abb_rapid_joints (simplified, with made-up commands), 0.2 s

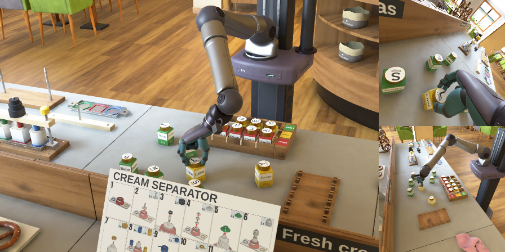R joints 9 70 45 66 95 -77 -60, 685 47 75, 0 0 -100, 37 -93 0, 34, tips 15 21 125, 24 71 126, 6 69 126, -10 40 66, -22 39 59. Torso joints 671. Base. Camera 1737 701 881, -74 -47 -48, -51 86 -5
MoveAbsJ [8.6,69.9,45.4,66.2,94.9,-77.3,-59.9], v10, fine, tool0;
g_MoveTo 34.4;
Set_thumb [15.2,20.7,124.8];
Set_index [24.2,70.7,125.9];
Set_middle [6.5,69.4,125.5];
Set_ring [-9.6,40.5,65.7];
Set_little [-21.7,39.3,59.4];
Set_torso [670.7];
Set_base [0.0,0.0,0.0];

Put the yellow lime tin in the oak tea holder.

MoveAbsJ [8.7,69.7,45.5,66.3,95.0,-77.4,-60.0], v10, fine, tool0;
g_MoveTo 17.5;
Set_thumb [15.2,29.3,123.3];
Set_index [23.1,64.2,124.8];
Set_middle [6.5,65.2,124.2];
Set_ring [-9.6,40.5,64.2];
Set_little [-21.1,39.3,58.4];
Set_base [-0.1,0.0,0.0];
